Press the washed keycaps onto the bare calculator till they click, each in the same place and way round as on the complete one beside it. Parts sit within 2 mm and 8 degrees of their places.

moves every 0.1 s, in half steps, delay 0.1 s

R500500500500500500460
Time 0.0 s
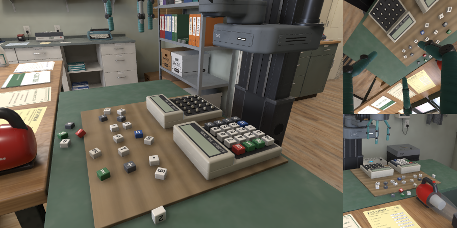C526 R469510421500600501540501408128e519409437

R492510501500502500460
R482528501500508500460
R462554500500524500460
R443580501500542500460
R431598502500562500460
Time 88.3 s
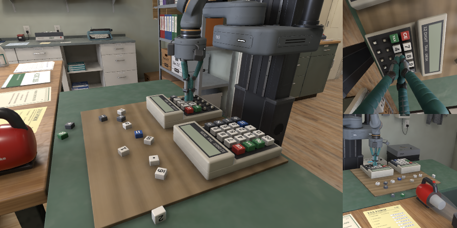C526 R512564421500600500440500420002e521436442

R486464440500516500500
R477472411500520498500
R471482389500524498500
R469490379500526500500
R469494379500526500500
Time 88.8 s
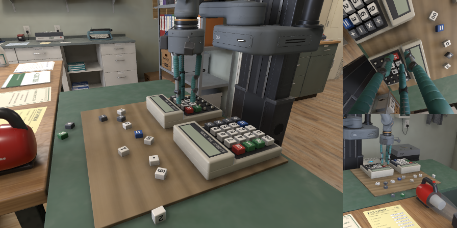C526 R506557399501600500426501432037e519436435

R470496381498526500500
R468498382498526502500
R468502382498526502500
R470508381498526502500
R470516381498526502500
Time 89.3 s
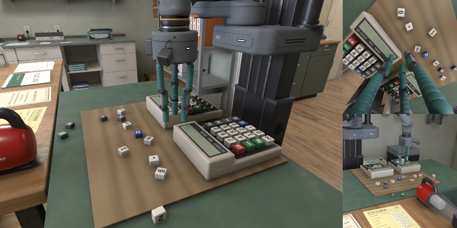C526 R498556367501600501412501453037e512447414

R471526387498526500500
R474540407496524501500
R480550430496522503500
R489542461496516503500
R495530485498510502500
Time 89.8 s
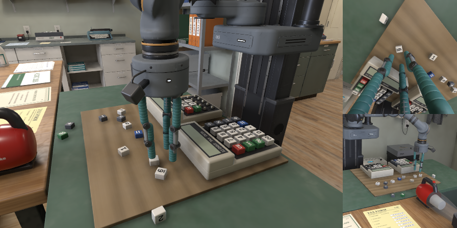C526 R492566342501600501403501474037e507463392

R495516497
hold
R498502500
R500502500498500500500
hold
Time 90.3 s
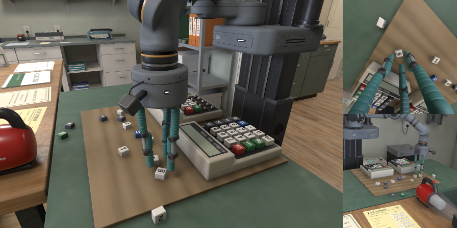C526 R491569341500600500403500477037e507467389

hold
R500506500
R500514500500498500500
R500516500
R500516500
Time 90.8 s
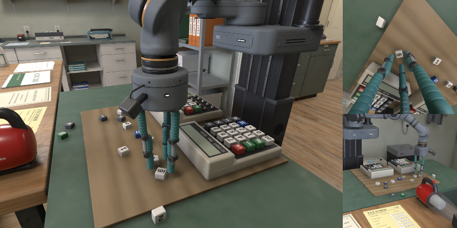C526 R491571341500600500403500476037e507468390

hold
R500504500500500500486
hold
hold
hold
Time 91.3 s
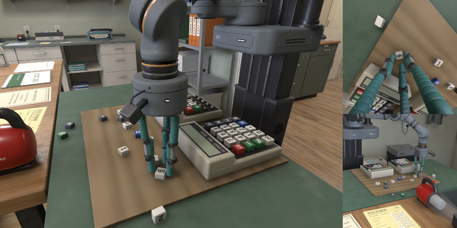C526 R491573341500600500403500476028e507470389

hold
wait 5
R500498500
R500480502
R501456504500498500500e503474516
R502422510500492500500
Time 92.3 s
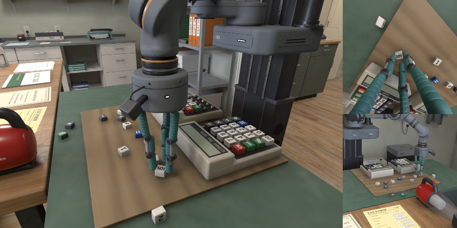C526 R491570341500600500403500476027e507468390

R503400520500486500500
R507410543502482500500
R514438569502478500500
R518472596502476500500
R522496616502476498500
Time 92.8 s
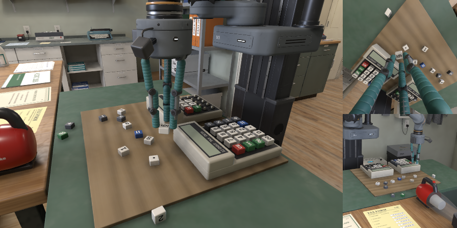C526 R493549352499600499408499461027e509451401

R523508624502478498500
R523510624502478500500
R525508624502476500500
R525508624504476499500
R523508624504478497500
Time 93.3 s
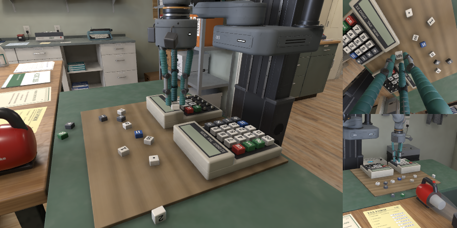C526 R500551386499600499419499442027e514438426

R521510622502478498500
R523512622502478500500
R522514620502478500500
R520518608502478500500
R517520588502482500500e513496542
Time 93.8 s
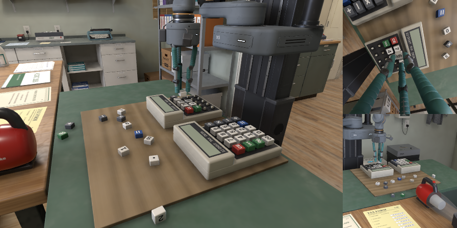C526 R506554419499600499433499426027e519430445

R510520559502486500500e506506523
R506518534502492500500
R502510514502496500500
R500504502
hold
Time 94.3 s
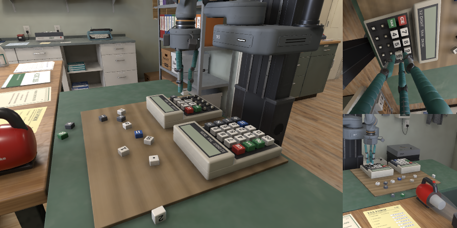C526 R508558430500600500441500419027e520430451

hold
hold
R498500500
hold
hold
hold
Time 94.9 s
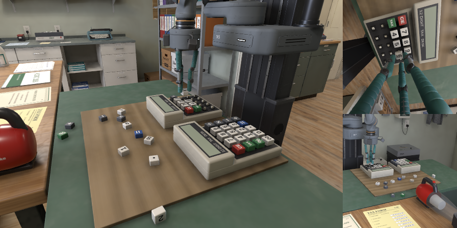C526 R508558430500600500441500420027e520430451

R500512500
R500522500
R500524500500498500500
R500522500
R500514498
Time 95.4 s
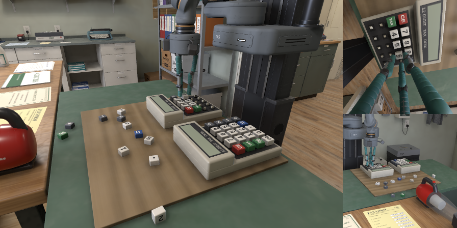C526 R508563431500600500441500419027e519433449

R500506500500500500510
R500500500500500500505
hold
hold
hold
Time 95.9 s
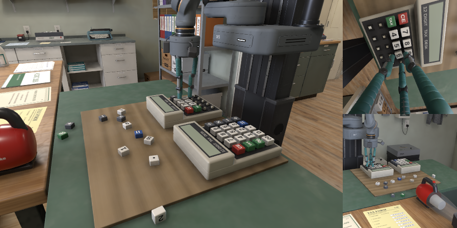C526 R508564430500600500441500419032e518434448

R500498500
R500496500
hold
R500498498500500500468
R502500498
R501500496
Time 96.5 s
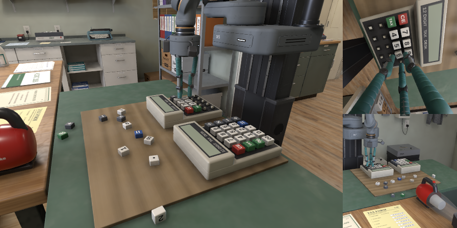C526 R508563430500600500441500419027e519434448

hold
R502500498
R502504498
R502508498
R503510493
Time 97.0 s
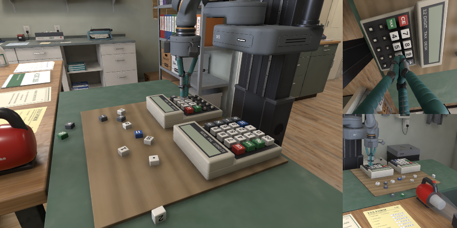C526 R509564429500600500441500419002e519434448

R504508489
R505514491
R501518496
R501518496
hold
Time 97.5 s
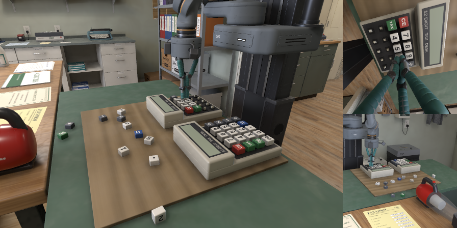C526 R509565429500600500441500419002e519435446

hold
R501500496
R495482495500494500531
R467466485500488500500
R433462475500482500500
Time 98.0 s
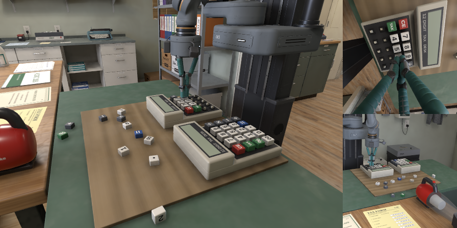C526 R508562428500600500444500417006e519434447

R403474464500474500500
R385488455500468500500
R381498453500464500500
R381502453500464502500
R381510455500464502500
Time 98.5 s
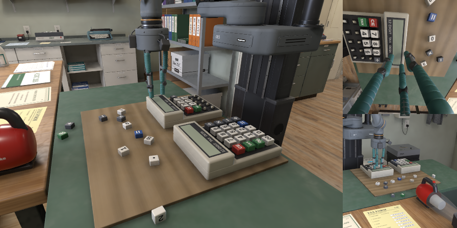C526 R480557417501600500468500405037e503435445

R383520455500466502500e434554473
R400536462498468502500e441558474
R424546472499472504500e451558472
R455542483499478504500
R481532493499486504500
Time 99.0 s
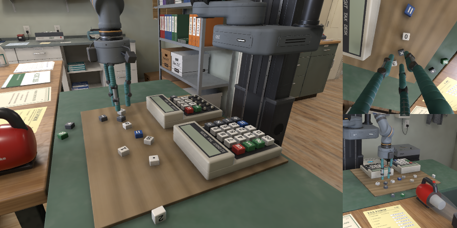C526 R454565407501600500497501400037e485450436

R495518497
R500506498
hold
R500500500500500500500
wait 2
R502508502
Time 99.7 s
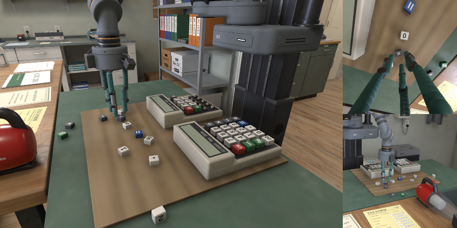C526 R453569406500600500501500400037e483453435

R502514502
R502516502
R500516500500498500500
hold
R500504500500500500486
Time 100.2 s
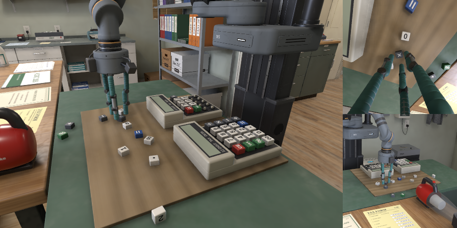C526 R453572407500600500502500400037e483456434

hold
hold
hold
hold
hold
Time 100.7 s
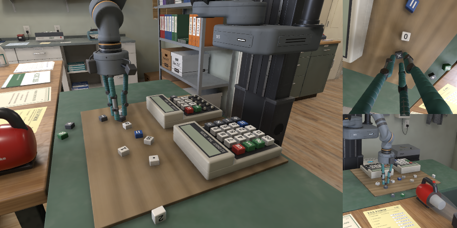C526 R453573407500600500502500400027e483456434

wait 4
R500498500
R500482500500502500500
R502462502500504500500
R511432506500510500500
R523410514500516500500
R545422527500522498500
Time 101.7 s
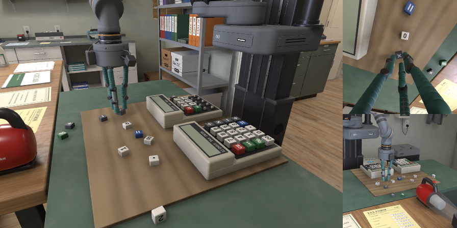C526 R454564407500600500498500400027e485449436

R570448541502526498500
R588474552502530498500
R597488559502530498500
R601496560502530498500e566466544
R604500561502530498500
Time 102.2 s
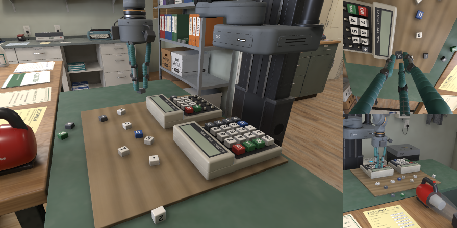C526 R473551418499600500473499404027e500433448

R604506561500530498500
R599510558500528498500
R586520550501526496500
R566528540501524496500
R539528524502518498500
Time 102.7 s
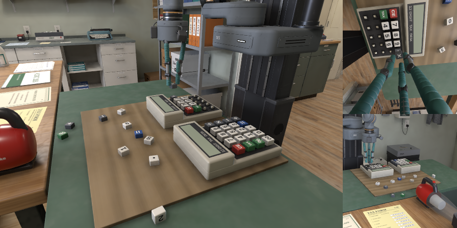C526 R500553434499600500449499414027e516427456

R518524511500510498500
R507514503500504498500
R502504500500502500500
R500500500
hold
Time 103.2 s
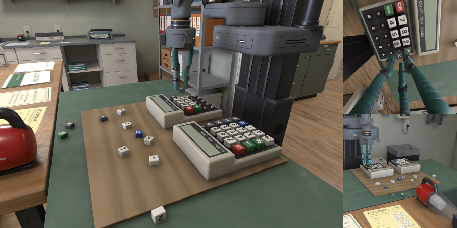C526 R505558437500600500441500420027e518429455

hold
hold
hold
R500512500e492506487
R500522500e486514480
R500526500
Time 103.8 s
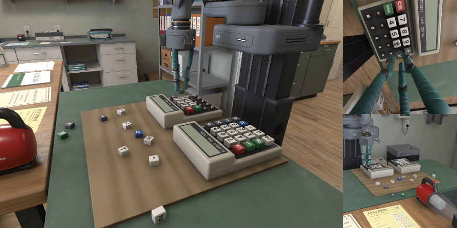C526 R506560438500600500441500420027e517430454

R500522500
R502512500
R502504500500500500510
R500502500500500500505
hold
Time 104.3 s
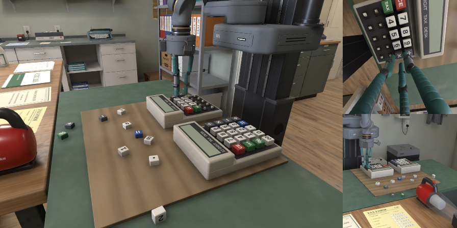C526 R506564437500600500441500419030e515433451

hold
R500498502
hold
R500496500
hold
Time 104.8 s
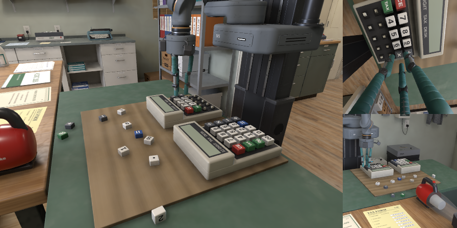C526 R506563438500600500441500419032e515433451

R502498498500500500468
R502500498
R501500496
R501500496
R501500496
